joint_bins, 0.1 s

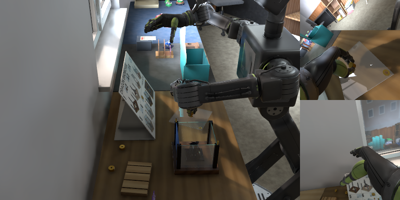R joints 95 59 -68 140 -140 67 -56, 455 -94 1277, 50 72 -47, 86 -36 35, 96, tips 15 -12 123, 21 106 124, 4 106 125, -13 107 122, -28 104 102. L joints 81 -1 -114 87 114 -38 -54, 296 -148 839, -1 0 -100, 56 83 0, 12, tips 15 -32 124, 25 -58 125, 6 -59 125, -10 -43 56, -20 -38 54. Torso joints 459. Camera 480 1144 1754, 1 -84 -54, -100 0 -2

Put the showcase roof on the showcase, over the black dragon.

127 128 128 128 127 128 128 255 128 128 128 128 128 128 128 128 128 128 128 128 128 128 128 138 132 130 137 133 127 133 0 128 128 128 128 128 128 128 128 128 128 128 128 128 128 128 129
